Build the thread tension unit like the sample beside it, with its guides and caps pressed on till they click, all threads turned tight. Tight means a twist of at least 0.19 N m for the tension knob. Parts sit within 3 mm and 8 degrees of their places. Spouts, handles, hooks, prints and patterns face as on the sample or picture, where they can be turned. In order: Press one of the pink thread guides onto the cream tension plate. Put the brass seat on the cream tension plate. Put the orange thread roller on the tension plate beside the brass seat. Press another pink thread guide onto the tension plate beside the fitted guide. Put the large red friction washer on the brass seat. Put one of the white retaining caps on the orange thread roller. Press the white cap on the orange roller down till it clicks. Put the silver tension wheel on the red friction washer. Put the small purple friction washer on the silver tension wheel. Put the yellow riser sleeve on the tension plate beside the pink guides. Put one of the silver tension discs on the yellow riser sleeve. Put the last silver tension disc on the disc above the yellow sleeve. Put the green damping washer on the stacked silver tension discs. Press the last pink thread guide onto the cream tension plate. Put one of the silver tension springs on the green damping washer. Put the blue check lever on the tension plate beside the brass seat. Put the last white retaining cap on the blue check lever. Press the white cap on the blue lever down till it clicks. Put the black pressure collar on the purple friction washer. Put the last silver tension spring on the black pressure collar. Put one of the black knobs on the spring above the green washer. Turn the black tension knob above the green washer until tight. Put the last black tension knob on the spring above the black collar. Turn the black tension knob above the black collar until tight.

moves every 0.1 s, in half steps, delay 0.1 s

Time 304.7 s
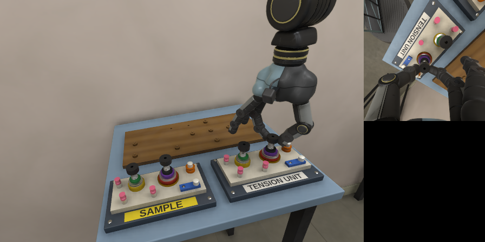C530 R553572348500600500426500568016t500479675i530595676m500519677r470595676e585409289

R495498493498494500500t500499500m500501500
R494498495498492500500
R496500496500494500500t500500499
R498500498500494500500t500500499m500499499
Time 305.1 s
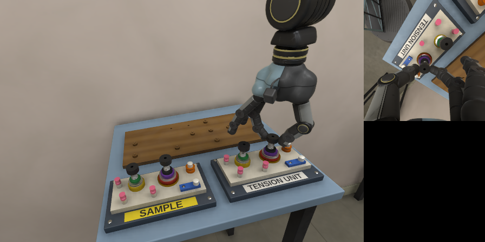C530 R552572348500600500424500565022t500476676i530595676m500522678r470595676e586409289

R498500498500498500500t500498499m500502499
R498500498500502500500t500497499m500502499
R498500498500504500500
R500500500500504500500t500498501i500529481m500500501r500530481
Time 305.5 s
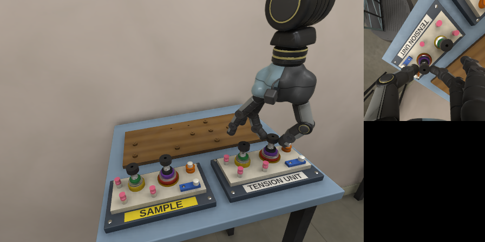C530 R552572347500600500423500564026t500474675i530595676m500523677r470595676e585409289

R500500502500506500500t500498501m500497501
R500500500500506500500
Rm500495500r500507494
Rm500499500
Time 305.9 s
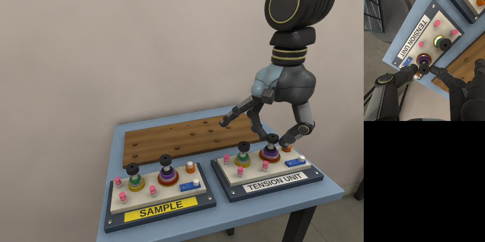C530 R552572347500600500425500567027t500472676i530622659m500522678r470623659e585408289

Rt500504499i500499501m500493498r500499501
Rt500509498i500493506m500487495r500495504
Rt500512496m500482493r500491507
R502500500500506500500t500515495i500492506m500475489r500492506
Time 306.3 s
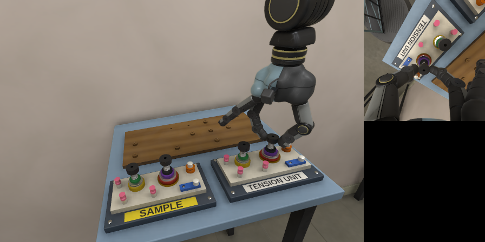C530 R552572347500600500426500567022t500475675i530621660m500520678r470621660e585408289

R502498500500520500500t500522490i500492506m500464481r500492506
R500498498500528500500t500523490i500492506m500462479r500492505
R500498498t500524489i500492505m500461479r500492505
R500498498500506500500t500524490i500492505r500492505
